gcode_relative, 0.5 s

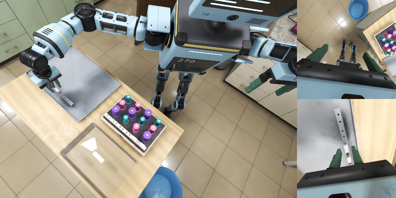R 281 -744 959, 1 0 -100, 79 -61 1, 32. L 412 129 1285, 0 0 -100, 0 -100 0, 110. Base. Camera 695 -343 1692, -46 11 -88, -1 99 13

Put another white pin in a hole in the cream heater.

T1 G91 G1 X-0.2 Y1.3 Z-18.3 A0.0 B0.0 C0.0 S21.8
